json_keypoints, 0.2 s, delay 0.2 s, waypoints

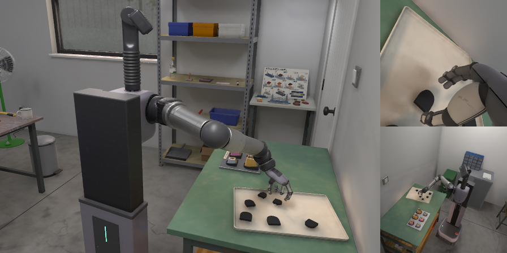R 170 -590 867, 0 -1 -100, -20 -98 1, 52, tips 12 7 105, 20 71 105, 6 71 105, -8 34 55. Base. Camera -926 -713 1505, 86 40 -33, 43 -90 2
{"arm": {"points": [169.8, -589.1, 987.3, 177.2, -554.6, 867.1, 163.1, -625.0, 867.5], "thumb": [12.2, 6.9, 104.6], "index": [20.1, 71.4, 105.4], "middle": [5.6, 71.3, 104.9], "ring": [-8.3, 34.0, 55.1]}, "base": [0.0, 0.0, 0.000]}

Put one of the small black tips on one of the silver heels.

{"arm": {"points": [169.9, -589.1, 972.3, 176.2, -559.5, 852.1, 164.1, -620.0, 852.4], "thumb": [12.1, 12.0, 104.6], "index": [20.1, 66.4, 105.4], "middle": [5.6, 66.3, 105.0], "ring": [-8.3, 33.8, 54.3]}, "base": [-0.3, 0.2, 0.000]}
